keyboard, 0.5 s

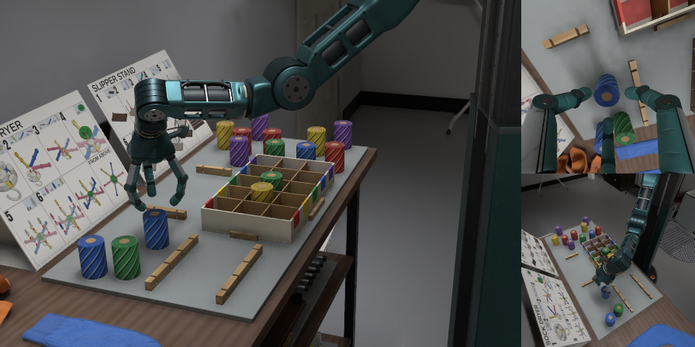R -231 609 1333, 0 100 1, 34 0 -94, 58, tips 0 -37 152, 33 19 152, -32 19 152. Base. Camera 729, -1 39 92, 100 2 0

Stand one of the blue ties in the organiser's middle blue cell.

> a4 f1 s2
